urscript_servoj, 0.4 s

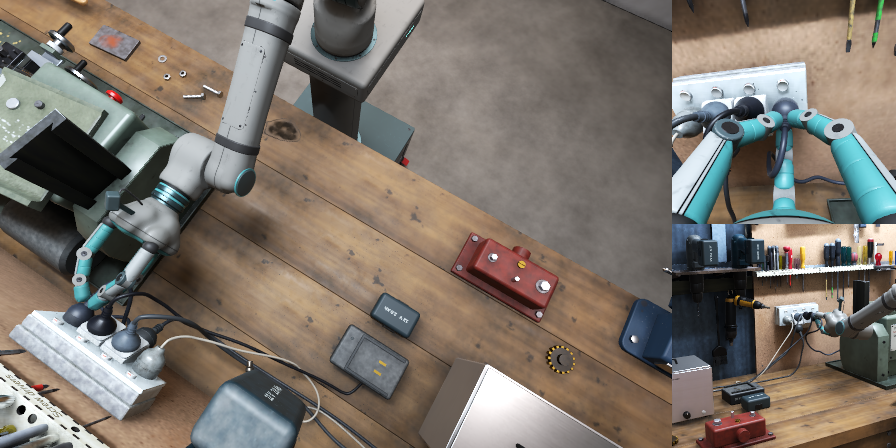R joints 82 -12 80 53 12 -33 116, 36 -804 245, 3 -100 1, -80 -3 -60, 7, tips 0 -12 180, 13 7 181, -11 7 180. Camera 394 -645 867, -14 23 -96, 85 53 0
servoj([1.4257, -0.2031, 1.3948, 0.9322, 0.2174, -0.5787, 2.0271])
rq_move(245)
set_thumb([0.000, -0.012, 0.180])
set_index([0.013, 0.007, 0.181])
set_middle([-0.011, 0.007, 0.180])

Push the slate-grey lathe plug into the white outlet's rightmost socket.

servoj([1.4210, -0.2040, 1.3930, 0.9359, 0.2410, -0.5823, 2.0074])
rq_move(217)
set_thumb([0.000, -0.022, 0.178])
set_index([0.023, 0.012, 0.180])
set_middle([-0.020, 0.010, 0.179])
